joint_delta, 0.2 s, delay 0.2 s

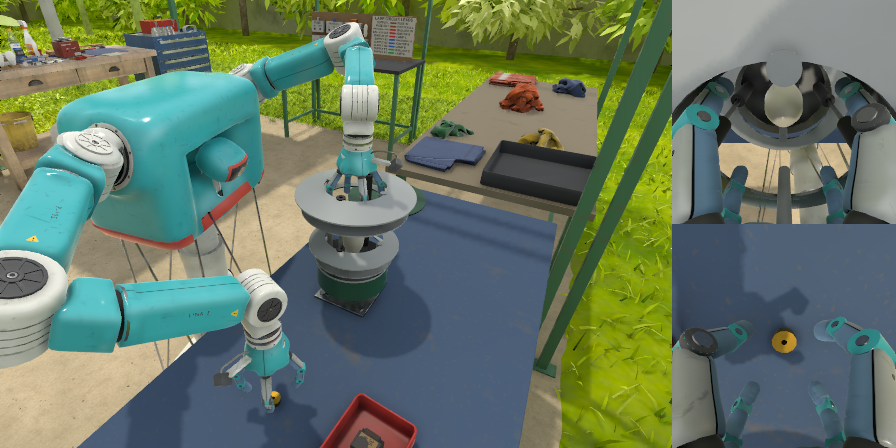R joints 60 73 -80 114 76 -68 -57, 390 -339 58, 1 -1 -100, -40 92 -1, 71, tips 0 -43 123, 42 0 123, 0 42 123, -42 0 123. L joints 112 28 -93 85 -65 76 16, 443 7 269, 0 0 -100, 54 -84 0, 112, tips 0 63 125, 62 0 126, 0 -62 126, -62 0 126. Torso joints 444. Base. Camera 629 -704 679, -26 80 -54, 95 31 1

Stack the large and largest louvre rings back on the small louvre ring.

R500500500501500500500501t500499500i500500500m500500500r500500500 L468486480512468462516515t500523490i519500493m500481493r485500495
